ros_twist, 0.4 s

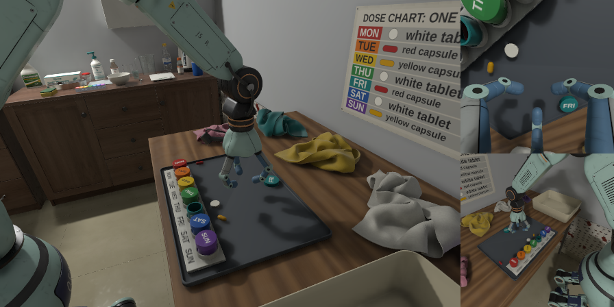R 475 -63 838, -1 1 -100, 98 18 -1, 47, tips 0 -31 133, 27 16 133, -27 15 133. Camera 157 -511 1220, 47 74 -48, 83 -56 -6

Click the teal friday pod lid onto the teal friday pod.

twist: {linear: {x: 0.179, y: 0.004, z: -0.015}, angular: {x: 0.00, y: 0.02, z: -0.67}}
gripper: {position: 0.047}
thumb: {thumb_x: 0.000, thumb_y: 0.000, thumb_z: 0.000}
index: {index_x: 0.000, index_y: 0.000, index_z: 0.000}
middle: {middle_x: 0.000, middle_y: 0.000, middle_z: 0.000}
